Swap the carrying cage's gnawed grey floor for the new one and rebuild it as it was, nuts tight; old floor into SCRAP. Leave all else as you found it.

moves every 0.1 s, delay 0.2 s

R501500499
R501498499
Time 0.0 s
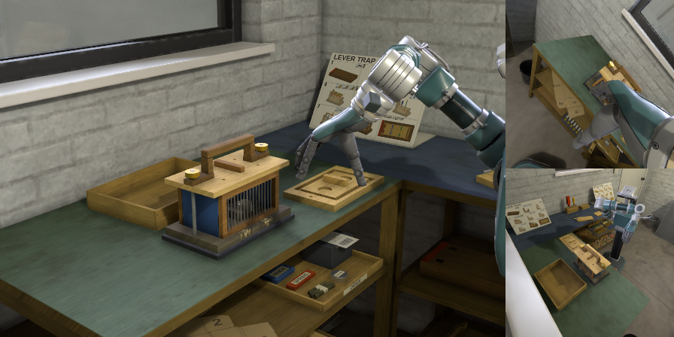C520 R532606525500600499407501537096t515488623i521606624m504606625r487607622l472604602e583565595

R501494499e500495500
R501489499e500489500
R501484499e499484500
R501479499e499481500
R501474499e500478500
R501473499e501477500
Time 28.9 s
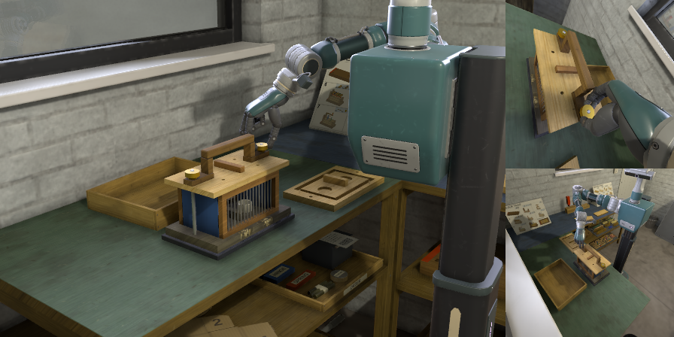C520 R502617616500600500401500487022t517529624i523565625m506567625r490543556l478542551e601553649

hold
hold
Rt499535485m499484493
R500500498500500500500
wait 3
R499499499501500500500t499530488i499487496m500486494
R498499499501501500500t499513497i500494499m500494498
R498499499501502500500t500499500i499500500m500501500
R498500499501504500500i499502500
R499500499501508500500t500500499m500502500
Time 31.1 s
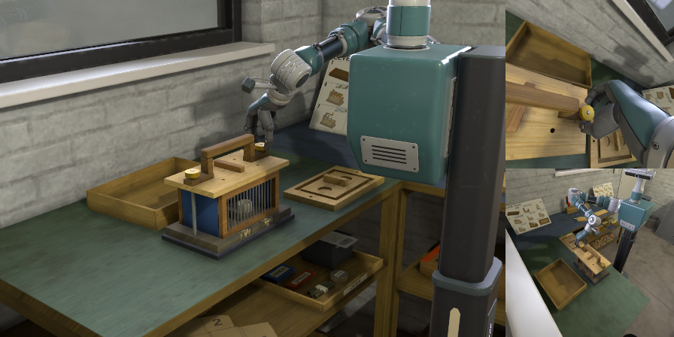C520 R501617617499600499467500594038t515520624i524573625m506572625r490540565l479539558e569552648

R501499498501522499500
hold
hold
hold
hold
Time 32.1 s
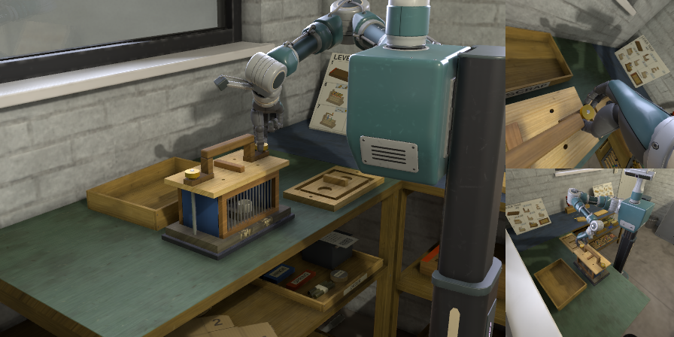C520 R501617617500600500503500600028t515525624i524568625m506569625r490540566l479539560e558546645

R500499498500493500500t503534486i498484495m499484494l501500497
R500499499500489500500r500500497
R500499499500485500500t503533486i498483495m499482493r500500497l501501498
R501499499501481500500l500500498
R500499499500477500500r500500497l500500498
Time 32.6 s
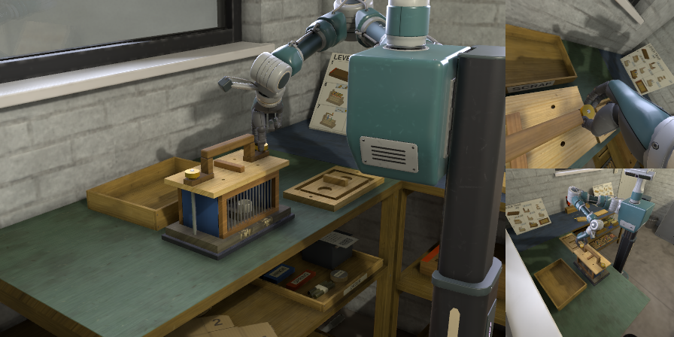C520 R501617616500600500488500599022t517529623i524566624m505568624r490540562l479540556e561545645

R500499499500472500500l500500498
R500499499500466500500
R500499499500458500500t501533485i498485495r500501498l500501498
R500499500500451500500
R500500500500448500500
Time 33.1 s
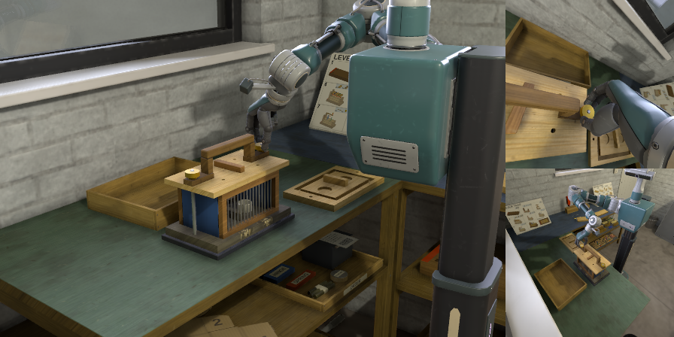C520 R501617616501600500438501579022t517529624i524565625m505567624r490540559l478540553e578547649

R500500500500449501500r500501498l500501499e553511499
R500500500500453501500
R499500500500457500500
R499500500500464500500t500533486r500502499l500500499
R498500499499479501500
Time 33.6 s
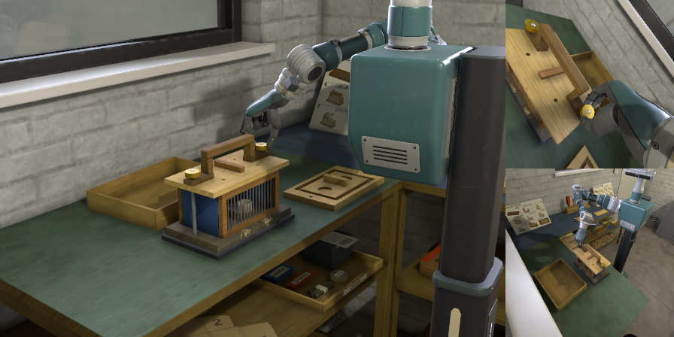C520 R502617616501600501400501506022t517529623i524565625m505567624r490541556l478542551e599552649

R498500499499492501500
R499500499
Rt498534485
hold
R500500499
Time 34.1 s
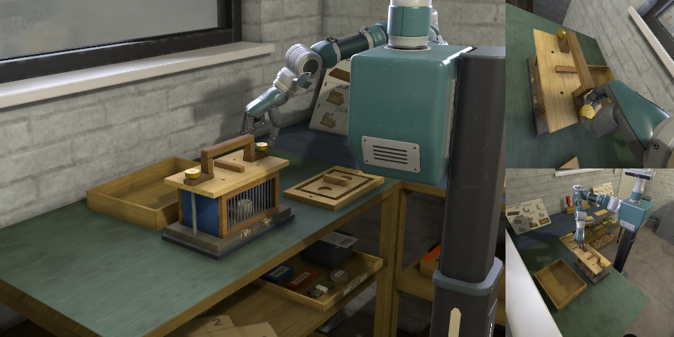C520 R502617616500600500401500487022t518529624i524565625m505566624r490543556l478542551e601553649

hold
Rt497533485m501484493
hold
Rt497526490i498489496m500488495
R499500498501501500500t499509498i499496499m499496499
R498500499501502500500t501500500i500501500m499500500
R498500499501503500500t501499500i500501500m500501500
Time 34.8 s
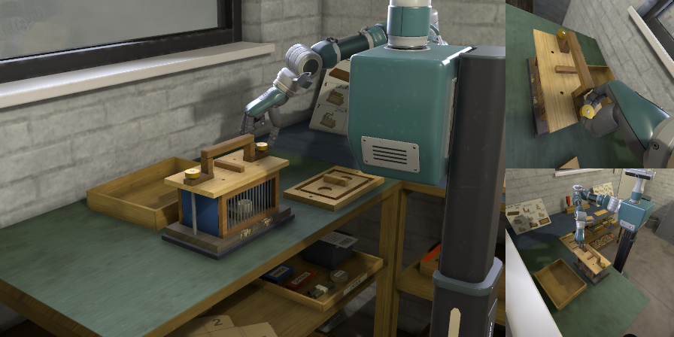C520 R502617616500600499401500487022t517528624i524565625m506566624r490543556l478542551e601553649

R499500499500504500500t500499500i500502500m500502500
R500500498500508500500t499499500i500502500m500503500
R500500498500515499500t499495499i500506500m500505500r500499501l500499501
R500500498500528499500t498495499m501504500r500499502e490507502
R500499498500540500500t498496500r500498506l500499504
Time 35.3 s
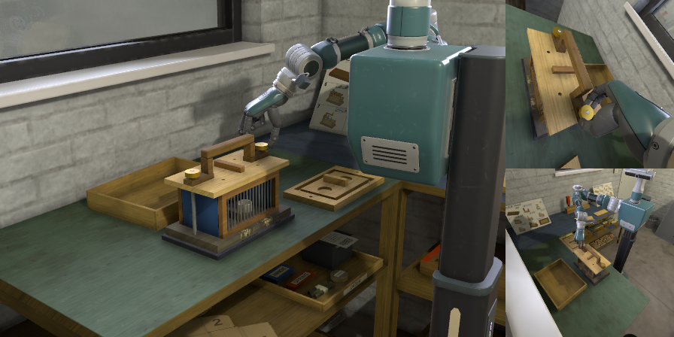C520 R501617617500600500400500494029t518524624i524568625m505569625r490543556l478542551e601553649

R500499498500549501500t498499501r500499504l501499503
R500499498501553501500t499501501r500497504l501499506
R500500498501556500500i500500501r500498504e442490500
R499499498500557500500l501500504
R500499498500558500500e436493489
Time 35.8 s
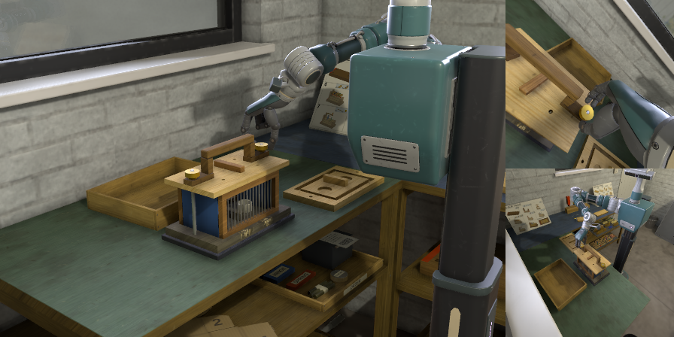C520 R501617617500600500425500567038t515520624i524573625m506573625r490540562l478539556e582553650

R501500498500557499500m501500501r500501501e443490486
R501500498501543499500r500501501e459488487
R501499498501522499500r500501501
hold
Rr500500501
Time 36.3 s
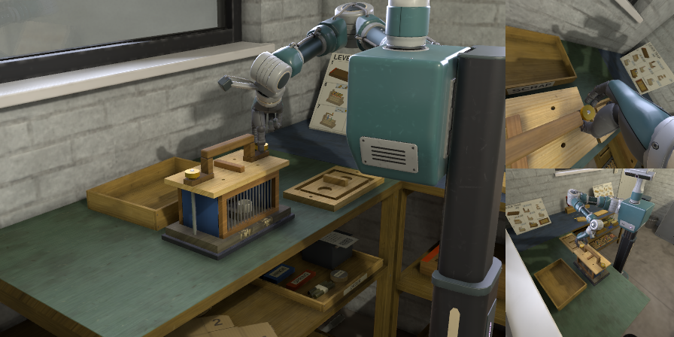C520 R501617617499600500503500600037t516521624i524573626m507573626r490540565l479540559e558548645

hold
hold
R500499498500499500500t499504500i500495500m500496500
R500499499500498500500t499509500i500494500m500494500
R501499499500497500500t500505500i500493500m500494500
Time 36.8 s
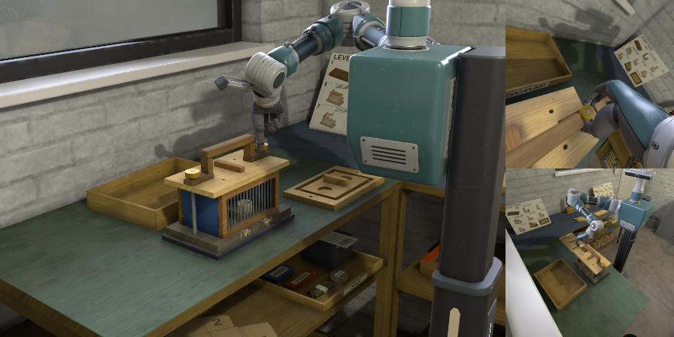C520 R501617617500600500505500600037t516521624i524573626m507573626r490540566l479540559e558548645

R501500499500497500500t500505500i500493500m500499500
R501500498500496500500t501507498i499495499m499495498
R500500498500494500500t502522493i498490496m499489495r500500498l500500498
R500500498500489500500t502527490i498488495m499486494r500500497
R501499498500485500500l500500497
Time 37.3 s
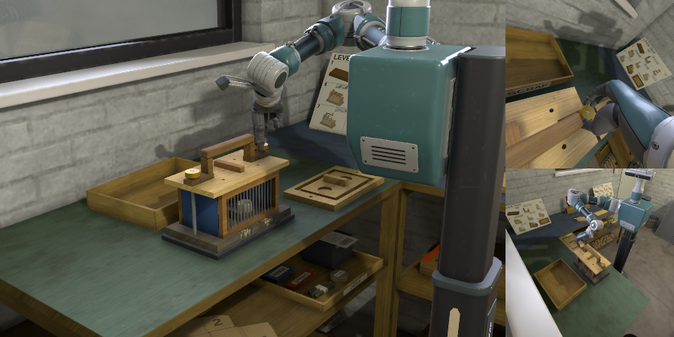C520 R501617617500600500499500600025t515527625i524566626m506568626r490540566l479540559e560548645

R501499499500480500500t501526491i498487496m500486495r500500497e520497505
R500499499500476500500r500500497l501501498
R500499499501472500500t501529489i498485495m500485494r500500497l501501498
R500499499500467500500t501532486i498484494m500483493r500500497l500501498
R500499499500459500500i498484495l500500498e549506507
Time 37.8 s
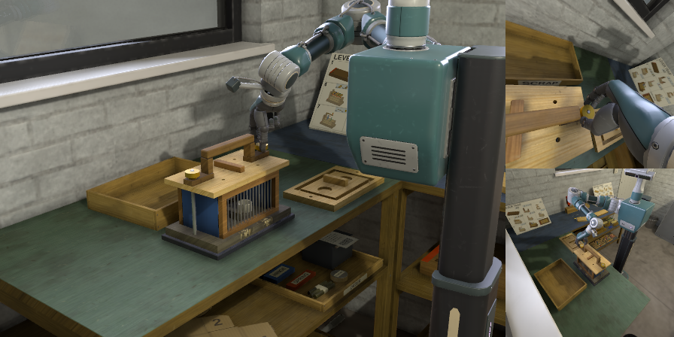C520 R501617616500600500472500596023t516528624i524565625m506567625r491540562l479540556e566547647

R500499499500451500500t502536484i497483494m499482492r500501497l500500498
R500499499500448500500l500501498
R500499500500449500500e551512499
R500500500500453501500r499501499l500501499
R500500500500457501500
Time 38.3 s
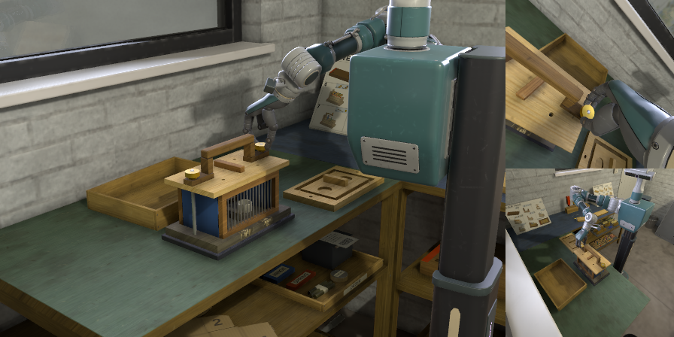C520 R501617616501600500414501551022t516528624i524564625m506567625r491541557l479541552e590551650

R500500500500464500500
R499500500499479500500t501536484r500502499l500500499
hold
R499499499500499501500
hold
